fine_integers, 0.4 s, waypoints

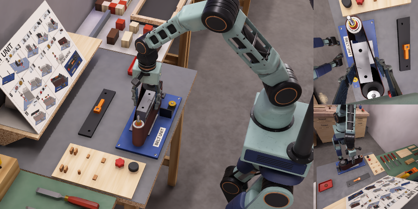R 489 -14 103, 0 -1 -100, 100 9 0, 66. Base. Camera 96 1234 1400, 19 -68 -71, -95 -30 3
48931,-1365,10303,21194,23150,-65,6634,0,0,0

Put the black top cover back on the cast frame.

48942,-1358,10286,21199,23143,-64,8355,-11,-7,0
